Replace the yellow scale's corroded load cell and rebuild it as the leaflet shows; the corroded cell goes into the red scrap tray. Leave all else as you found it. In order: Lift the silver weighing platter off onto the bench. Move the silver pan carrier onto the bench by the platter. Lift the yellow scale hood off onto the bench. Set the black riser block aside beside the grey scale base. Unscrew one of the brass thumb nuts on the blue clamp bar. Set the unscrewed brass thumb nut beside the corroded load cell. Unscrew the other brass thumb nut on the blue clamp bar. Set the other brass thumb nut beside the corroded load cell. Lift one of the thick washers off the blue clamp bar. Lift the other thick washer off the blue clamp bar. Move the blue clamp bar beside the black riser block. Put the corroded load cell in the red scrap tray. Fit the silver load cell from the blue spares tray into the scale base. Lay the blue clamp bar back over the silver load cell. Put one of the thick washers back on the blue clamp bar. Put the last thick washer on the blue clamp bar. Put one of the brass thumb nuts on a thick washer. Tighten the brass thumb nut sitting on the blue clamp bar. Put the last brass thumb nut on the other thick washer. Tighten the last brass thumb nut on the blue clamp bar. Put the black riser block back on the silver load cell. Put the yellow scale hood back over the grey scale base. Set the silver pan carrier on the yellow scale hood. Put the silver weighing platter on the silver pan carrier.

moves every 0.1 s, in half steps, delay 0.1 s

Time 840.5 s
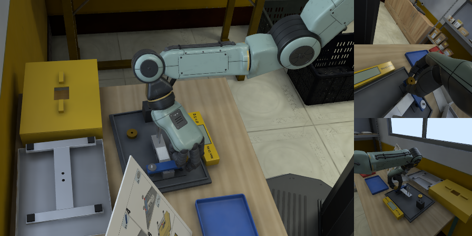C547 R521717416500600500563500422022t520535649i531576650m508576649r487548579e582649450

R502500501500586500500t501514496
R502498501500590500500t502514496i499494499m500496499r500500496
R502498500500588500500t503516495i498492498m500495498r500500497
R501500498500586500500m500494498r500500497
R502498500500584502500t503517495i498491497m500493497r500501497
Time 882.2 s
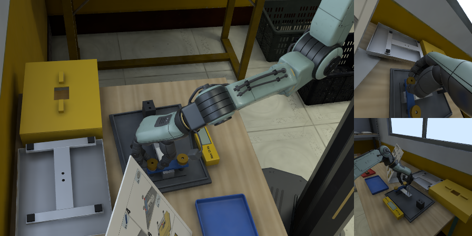C547 R503717411500600500409500541021t519536648i531576649m508575650r486551568e599663458

R501498498500534500500t499500500i500499500m500499500
R501498498500500500500t500499500i500501500m500501500
R501498498500460500500t500499500
R500500500500438500500t500499500i500501500m500501500
R500500500500434500500t500499500
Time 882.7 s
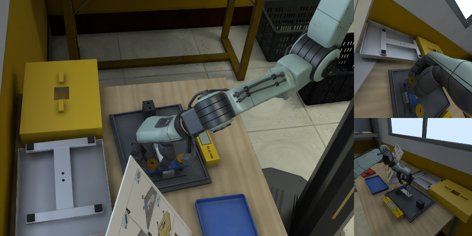C547 R503717411501600500405501530024t519534648i531579650m508577650r486551568e600664459

R500498500500440500500t500497500i500502500m500503500
R500498500499444502500i500502499m500503499
R500500500499446502500
R500500500498448500500i500500499
R500500502498448500500i500500501m500502500r500498504
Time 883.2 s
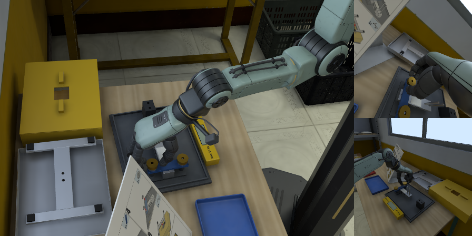C547 R503717411501600500403501475030t519531648i531581649m508581650r486551568e606664465

R499500502498448500500r501497507
R498500500500448500500i500501501m500501500r501497508
R498498500500448500500t501499500r501499507
R500500502498448500500r500500505
R500500502498446500500
